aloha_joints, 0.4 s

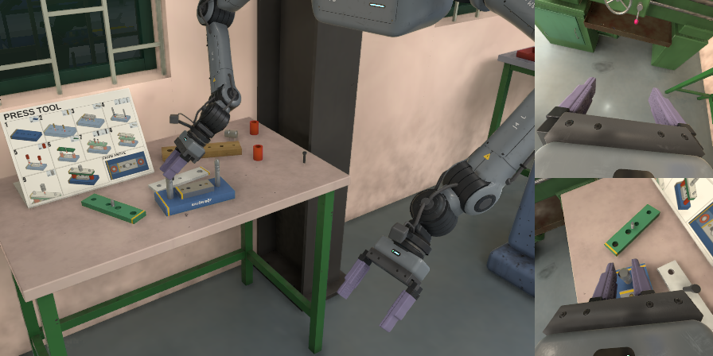R joints 3 60 -70 100 37 -46 -106, 373 -405 116, 66 -29 -69, -39 -92 1, 29. L joints 66 64 -123 94 14 -22 -89, 528 378 194, 73 -13 -67, -18 -98 0, 94. Torso joints 677. Base. Camera 1185 748 854, -64 -60 -48, -69 73 1
[1.156, 1.113, -2.150, 1.647, 0.245, -0.377, -1.561, 1.00, 0.045, 1.046, -1.215, 1.743, 0.647, -0.799, -1.847, 0.30, 0.677, 0.000, 0.000, 0.000]

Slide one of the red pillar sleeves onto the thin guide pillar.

[1.156, 1.115, -2.151, 1.648, 0.244, -0.377, -1.561, 1.00, -0.005, 1.221, -1.199, 2.044, 0.797, -0.979, -1.906, 0.62, 0.677, 0.000, 0.000, 0.000]
